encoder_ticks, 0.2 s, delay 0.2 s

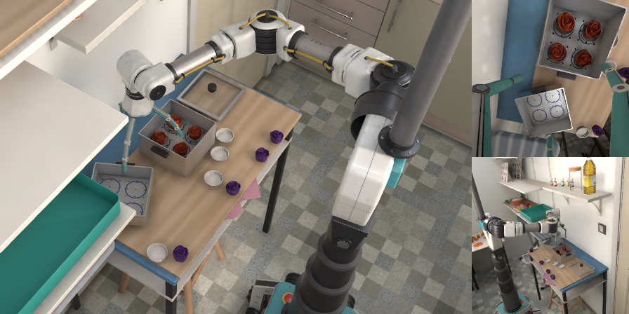R joints 78 24 -87 85 79 -88 -94, 640 -73 161, -1 0 -100, -91 42 0, 175, tips 0 -72 199, 101 59 191, -101 58 191. Torso joints 439. Base. Camera 53 949 1640, 17 -58 -79, -92 -38 8
2941,2324,1064,3016,2950,1048,977,175,0,-72,199,101,59,191,-101,58,191,439,0,0,2048

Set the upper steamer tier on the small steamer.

2922,2263,1053,2942,2933,1072,1189,175,0,-71,200,101,58,191,-101,58,191,439,0,0,2048
